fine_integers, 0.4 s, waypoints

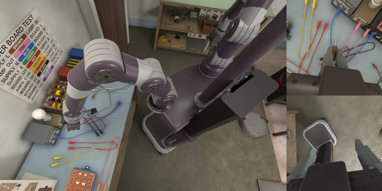R 189 -353 226, 0 0 -100, -35 -94 0, 94. L 216 613 186, 13 35 -93, 94 -34 0, 11. Base. Camera -104 428 872, 35 -27 -90, -56 -82 4
18874,-35269,22577,30905,-5548,-9,9400,21570,61331,18639,-23621,-16630,-4630,1084,0,0,0

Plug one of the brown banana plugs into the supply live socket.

18870,-35275,22577,30892,-5546,-18,9400,20409,70324,13295,-25244,-12834,-5914,0,5,-7,-5
